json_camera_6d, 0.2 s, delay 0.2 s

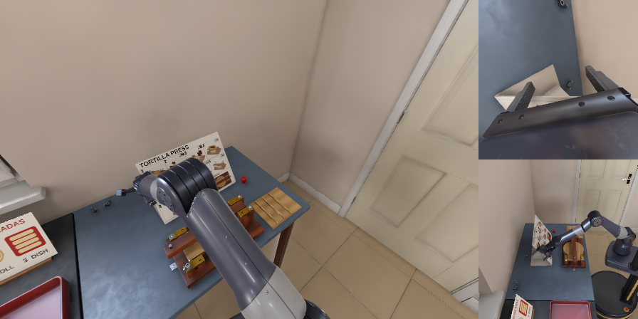R -415 147 839, -44 29 85, -50 -87 3, 104. Base. Camera 1566, 0 -79 -61
{"arm": {"position": [-0.415, 0.147, 0.839], "rotation": [-0.745, 0.408, -0.528, -0.497, -0.867, 0.031], "gripper": 0.104}, "base": [0.000, 0.000, 0.000]}

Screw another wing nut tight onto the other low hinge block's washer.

{"arm": {"position": [-0.375, 0.122, 0.871], "rotation": [-0.744, 0.409, -0.528, -0.497, -0.867, 0.030], "gripper": 0.104}, "base": [0.000, 0.000, 0.000]}
